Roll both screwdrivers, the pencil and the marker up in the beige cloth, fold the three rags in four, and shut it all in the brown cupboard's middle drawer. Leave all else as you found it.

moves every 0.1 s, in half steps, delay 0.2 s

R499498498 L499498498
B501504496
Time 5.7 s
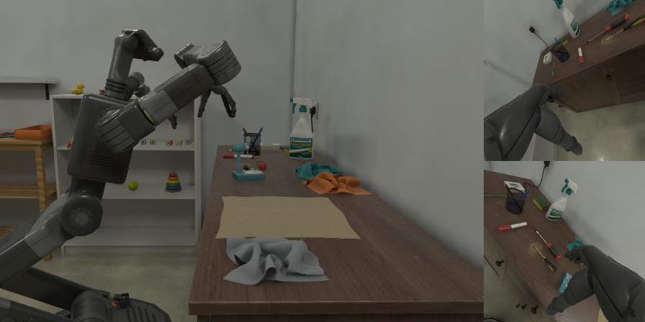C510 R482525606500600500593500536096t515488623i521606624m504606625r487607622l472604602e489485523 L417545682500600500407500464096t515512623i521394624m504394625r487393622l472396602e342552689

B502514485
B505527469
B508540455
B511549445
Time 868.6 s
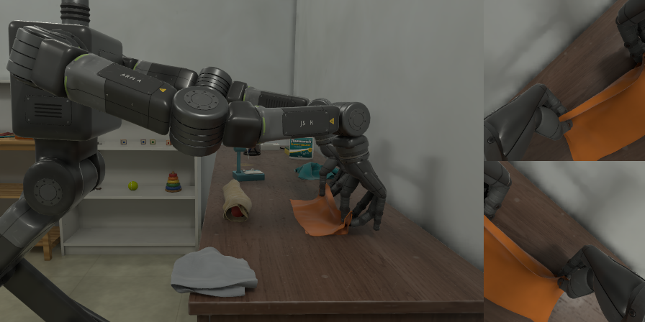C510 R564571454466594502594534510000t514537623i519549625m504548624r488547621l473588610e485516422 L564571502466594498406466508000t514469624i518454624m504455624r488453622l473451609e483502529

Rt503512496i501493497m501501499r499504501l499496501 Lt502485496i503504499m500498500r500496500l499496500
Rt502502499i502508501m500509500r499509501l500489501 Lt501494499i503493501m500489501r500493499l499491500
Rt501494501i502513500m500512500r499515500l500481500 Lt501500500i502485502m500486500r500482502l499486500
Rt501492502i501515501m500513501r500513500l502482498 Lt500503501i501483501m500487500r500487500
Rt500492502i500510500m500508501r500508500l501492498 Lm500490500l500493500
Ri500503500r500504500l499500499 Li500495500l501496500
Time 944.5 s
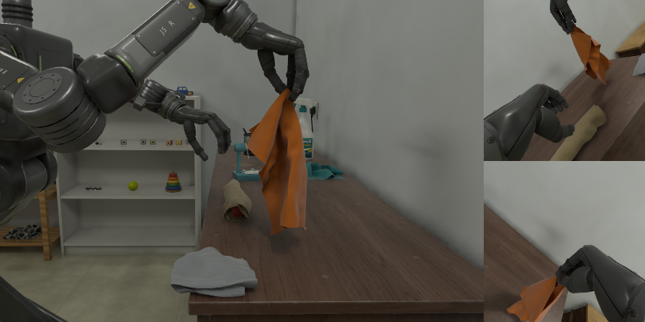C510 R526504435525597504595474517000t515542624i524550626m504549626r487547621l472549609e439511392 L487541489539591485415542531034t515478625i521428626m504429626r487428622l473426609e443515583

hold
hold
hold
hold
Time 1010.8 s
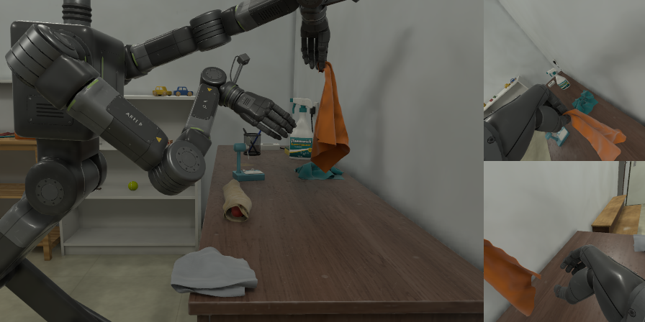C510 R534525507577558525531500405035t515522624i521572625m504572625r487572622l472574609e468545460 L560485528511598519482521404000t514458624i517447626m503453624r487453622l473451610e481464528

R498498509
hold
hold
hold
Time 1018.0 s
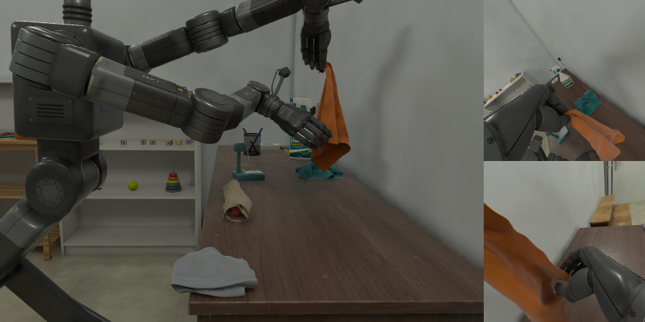C510 R561532514580557516520500402022t515528624i521565625m504564625r487563622l472566609e485516461 L560485529512597520485521403000t514458624i517447626m503453624r487453622l473451610e480465524

Rt499504500i500496500m500495500r500494500l500494500
Rt499504500i500496500m500495500r500494500l500494500
Rt500504500i500495500m500495500r500494500l501494500
Rt500504500i500495500m500495500r500495500l501494500
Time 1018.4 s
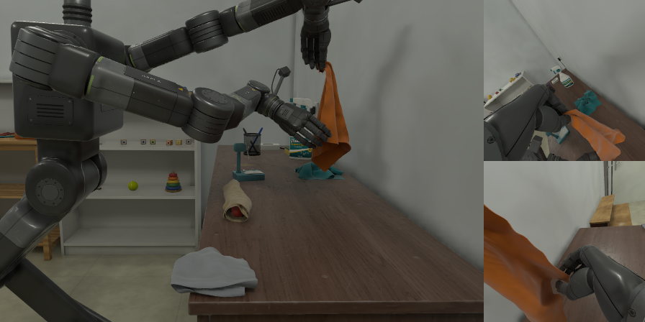C510 R561532514580557516520500402012t515532624i521560625m504557625r487555622l472558609e485516461 L560485529512597520485521403000t514458624i517447626m503453624r487453622l473451610e480465524

Rt500504500i500495500m500495500
Rt500504500i500495500m500495500r500495499l500495500
Rt500505500i500495500m500494500r500495499l500495500
Rt500505500i500495500m500494500
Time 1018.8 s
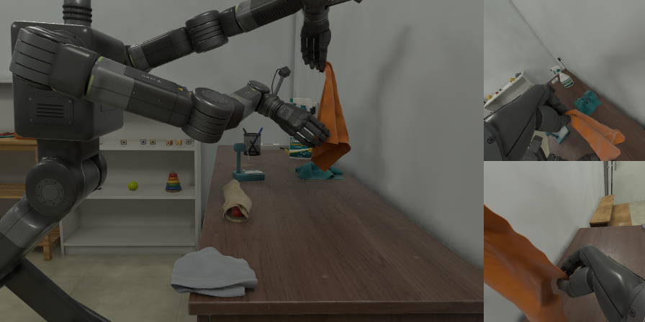C510 R561532514580557516520500402001t515537624i521554626m504551626r487550622l472552610e485516461 L560485529512597520485521403000t514458624i517447626m503453624r487453622l473451610e480465524

Rt500505500i500495499
Rt500506500i500494499
Rt500508500
Rt500508498m500497498
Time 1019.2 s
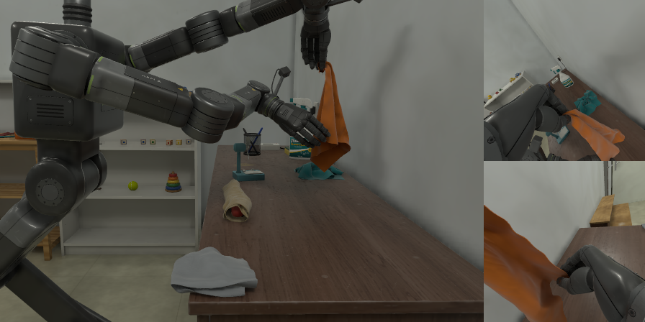C510 R561532514580557516520500402000t515539626i522552626m504548627r487547621l473549609e485516461 L560485529512597520485521403000t514458624i517447626m503453624r487453622l473451610e480465524

Rt501516494i498490497m501495497
Rt502525490i497485494m501493496
Rt502526490i498485494m501493496
hold
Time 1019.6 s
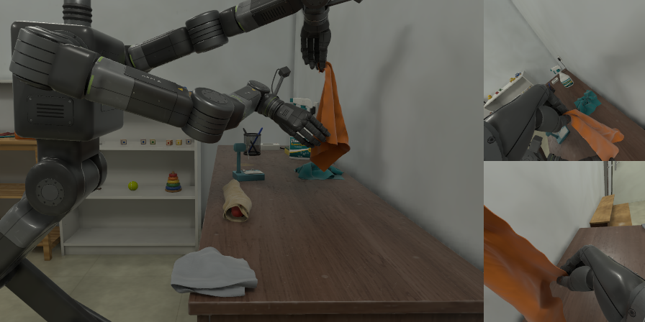C510 R561532514580557516520500402000t514540626i519551626m504548626r487547621l473549609e485516461 L560485529512597520485521403000t514458624i517447626m503453624r487453622l473451610e480465524

hold
hold
hold
hold
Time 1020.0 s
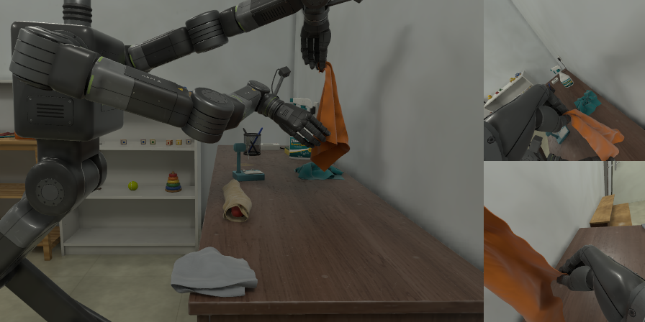C510 R561532514580557516520500402000t516541626i524550625m504548626r487547621l473549609e485516461 L560485529512597520485521403000t514458624i517447626m503453624r487453622l473451610e480465524

hold
hold
hold
hold
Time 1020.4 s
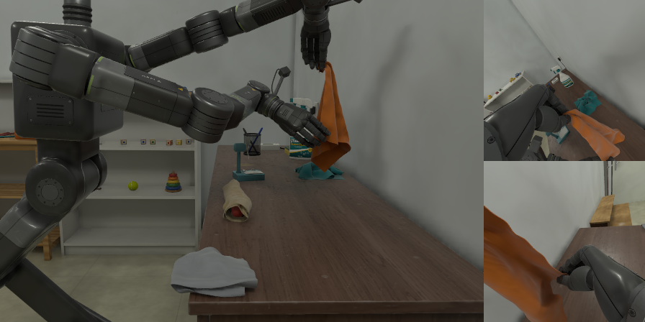C510 R561532514580557516520500402000t516541626i524550625m504548626r487547621l473549609e485516461 L560485529512597520485521403000t514458624i517447626m503453624r487453622l473451610e480465524

hold
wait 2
R497496497500498500500 L498498499498502501500
R498496494499494502500e508490483 L497498497498506501500
R498494486497490505500e512486468 L498498494499512498500
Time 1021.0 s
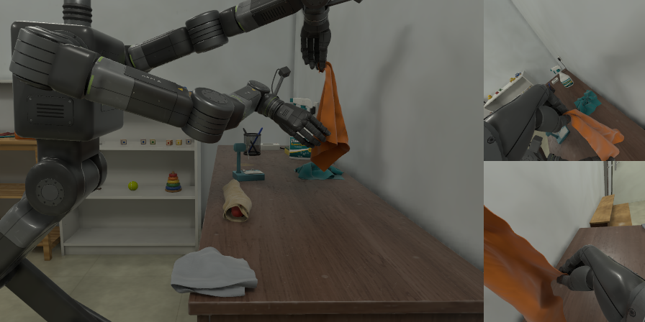C510 R561532514580557516520500402000t516541626i524550625m504548626r487547621l473549609e485516461 L560485529512597520485521403000t514458624i517447626m503453624r487453622l473451610e480465524

R497492482495486505500e513486457 L495500497499516498500
R495490476495482505500e508500450 L494504500500520500500e512482578
R496490472493480506500e507506444 L491504498500524500500
R495488468494478508500 L492502494500526500500
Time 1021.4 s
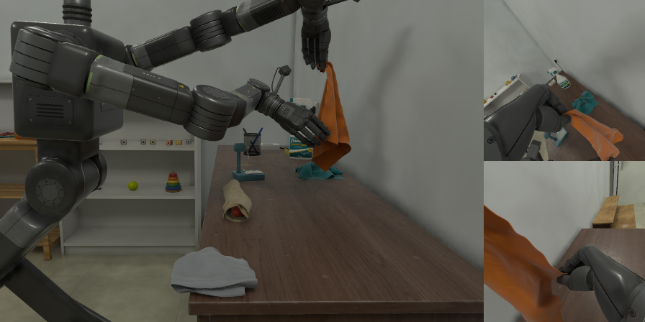C510 R560532511577560521527499404000t516541626i524550625m504548626r487547621l473549609e488514453 L561486528514597518478521405000t514458624i517447626m503453624r487453622l473451610e483462538

R498490470494478508500 L493502491498526501500
R498488471494476508500 L496502493498526501500
R498490471494478508500 L495502495498526501500
R496488470494478508500 L495502495500526500500
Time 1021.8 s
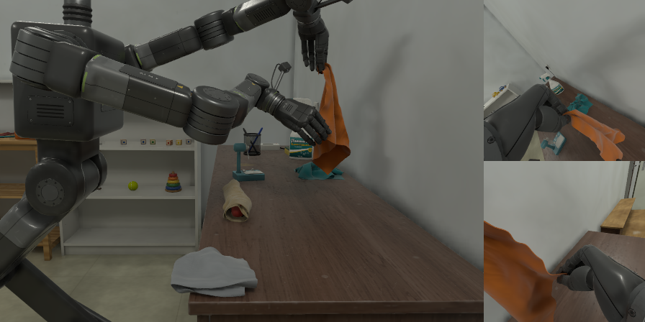C510 R560530506569565530543496410000t516541626i524550626m504548626r487547621l473549609e489515442 L560487526517597515460521411000t514458624i517447626m503453624r487453622l473451610e484461549

R496488470494478508500 L494502493500526500500
R496488472493478506500 L494502493500526500500
R498490471493478506500 L494502493498526501500
R498488470494478508500 L495504495498526501500e497496534
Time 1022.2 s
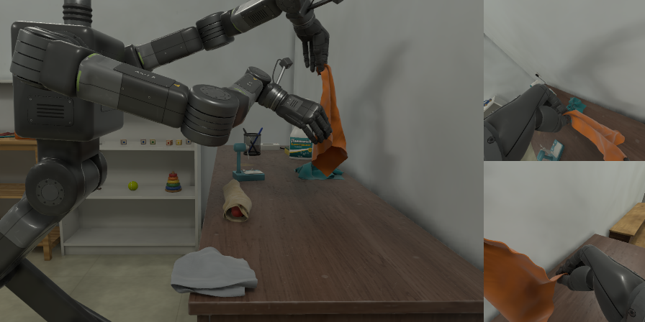C510 R559529501562570536554495416000t516541626i524550626m504548626r487547621l473549609e489514432 L560487526519597512447521418000t514458624i517447626m503452625r487453622l473451610e484461557

R498486470494478508500 L496504493500526500500
R497486468491478507500e494480450 L493504491500526500500
R497486468489478505500 L493506490499524498500
R496484466487478504500 L492508488498524499500
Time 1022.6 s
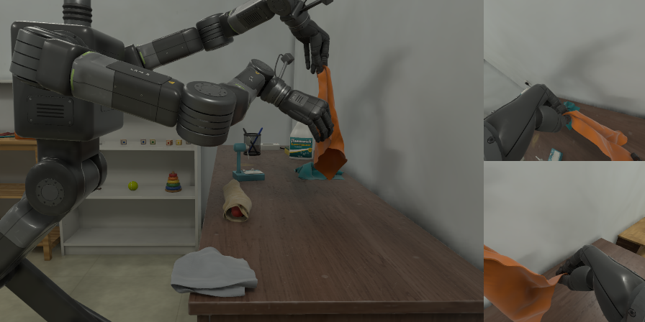C510 R559527495551575542568495427000t515541625i524550626m504548626r487547621l473549609e487512422 L559489524521598508432520430000t514458624i517447626m503452625r487453622l473451610e483460564

R496484466487478504500 L492510486498524501500
R496482466487478504500 L492508486498524501500
R496482466487478506500 L492508486500522500500
R496484466487478506500 L490508488500522500500
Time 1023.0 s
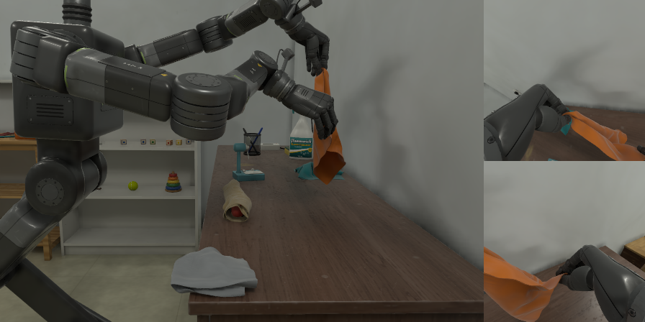C510 R558525489544579542577491437000t515542625i524550626m504548626r487547621l473549609e486508413 L558491521521598504423520440000t514458624i517447626m503452625r487453622l473451610e482462569

R496484466487478506500 L490510488498524501500
R496484466487478504500 L490510486498524501500
R496482466487478504500 L492510488498524501500
R494484466488478503500e486476465 L492508486498524499500
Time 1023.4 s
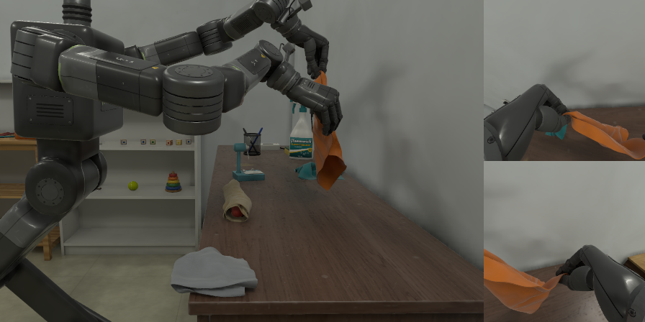C510 R557522481534585541587489451000t515542625i524550626m504548626r487547621l473549609e483505406 L557493518522598500413519454000t514458624i517447626m503452625r487453622l473451610e482464573

R494482466489478505500 L492508488498524499500
R494482466487478504500 L492508486500524500500
R497484468487478504500 L492510488500522500500
R497482468487478504500 L492510486498522501500
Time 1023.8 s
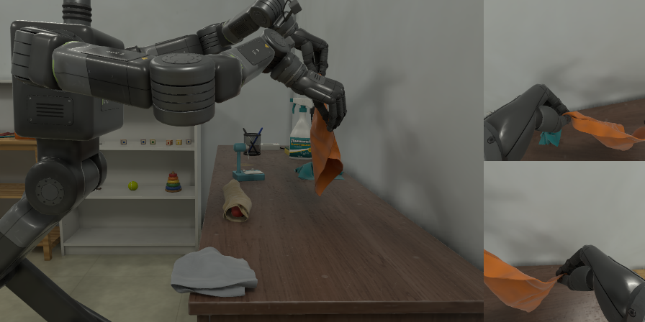C510 R556519474526589538593488466000t515542625i524550625m504548626r487547621l473549609e481501399 L556495515522598496407519468000t514458624i517447626m503452625r487453622l473451610e482466577

R495480468487478504500 L490510486498522501500
R493478469486478502500 L489512484500520500500e497504511
R490476472485480498500 L489514484500520500500e498506509
R490474472484480496500 L489514482500518500500
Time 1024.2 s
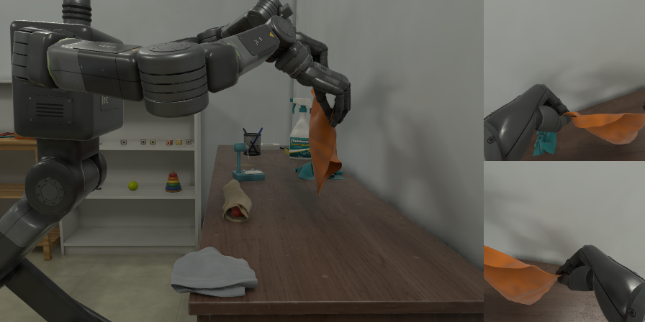C510 R556516468518593533597487481000t515542625i524550625m504548626r487547621l473549609e478497395 L554498512520598493403519482000t514458624i517447626m503452625r487453622l473451610e481468580

R488476472482480497500 L489516482498518501500
R492474471485480498500 L489514482498518501500
R490476472485480498500 L489514484501518502500
R490476472485480498500 L489514484500518500500
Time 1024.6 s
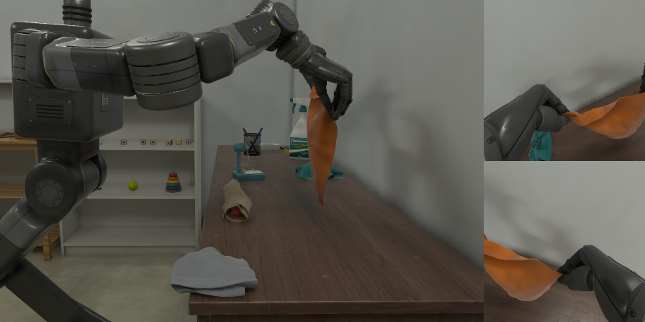C510 R554512463517595526599484494000t515542625i524550625m504548626r487547621l473549609e476495391 L553501509519598490402519492000t514458624i517447626m503452625r487453622l473451610e481470581

R488474474484480496500 L489514482500518500500
R489476476485482498500 L489514484498516501500
R490480480487484498500e491482490 L490510486498514501500
R494484485491488498500 L491508492500510500500
